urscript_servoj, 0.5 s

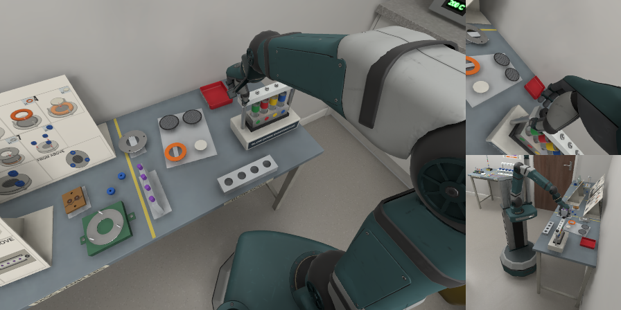R joints -34 4 112 26 -13, 483 289 1012, 9 -10 -99, 72 69 0, 36, tips 17 22 124, 24 72 125, 6 72 125. Torso joints 525. Base. Camera 7 191 1462, 51 13 -85, 25 -97 0
servoj([-0.5848, 0.0755, 1.9547, 0.4532, -0.2253])
rq_move(161)
set_thumb([0.017, 0.022, 0.124])
set_index([0.024, 0.072, 0.125])
set_middle([0.006, 0.072, 0.125])
set_torso([0.525])
set_base([0.000, 0.000, 0.0000])

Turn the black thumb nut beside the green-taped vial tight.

servoj([-0.5071, 0.1234, 1.8976, 0.4691, -0.2205])
rq_move(162)
set_thumb([0.016, 0.022, 0.124])
set_index([0.024, 0.071, 0.125])
set_middle([0.006, 0.069, 0.125])
set_base([0.000, 0.000, 0.0006])
